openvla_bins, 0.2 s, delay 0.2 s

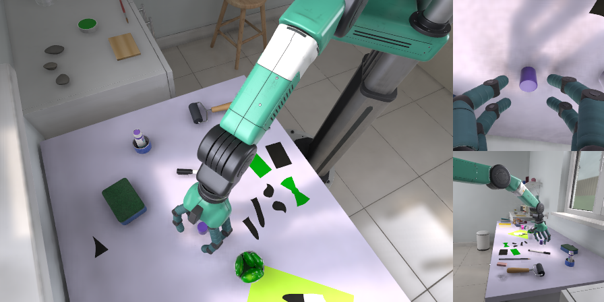R -63 180 582, -26 70 66, 80 54 -27, 52, tips 18 -34 147, 18 33 147, -18 34 147, -18 -34 147. Camera 625, 6 -50 -86

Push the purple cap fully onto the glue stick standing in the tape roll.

128 128 128 128 128 128 31 128 134 128 128 122 128 128 122 128 128 134 128
